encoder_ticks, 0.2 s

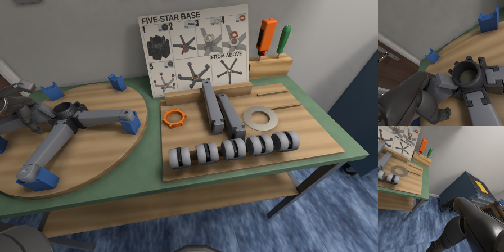R joints 127 88 -61 127 -79 105 -139, 326 -359 256, 1 0 -100, 100 0 1, 96, tips 15 -12 123, 21 106 124, 4 106 125, -13 107 122, -28 104 102. L joints 142 117 -106 109 55 -87 34, 309 652 63, -3 2 -100, -68 -74 1, 51, tips 15 -14 124, 21 -79 125, 4 -80 125, -12 -80 122, -28 -83 109. Torso joints 172. Base. Head 22 39. Camera 159 32 431, 60 29 -74, 36 -93 -7
3491,3046,1354,3494,1148,3240,463,96,15,-12,123,21,106,124,4,106,125,-13,107,122,-28,104,102,3665,3381,839,3288,2679,1053,2431,51,15,-14,124,21,-79,125,4,-80,125,-12,-80,122,-28,-83,109,172,0,0,2048,2296,2489

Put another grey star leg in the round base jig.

3491,3046,1354,3495,1148,3240,463,96,15,-12,123,21,106,124,4,106,125,-13,107,122,-28,104,102,3666,3381,841,3287,2682,1051,2430,52,15,-13,124,21,-80,126,4,-80,125,-12,-81,122,-28,-83,109,172,0,0,2048,2295,2488
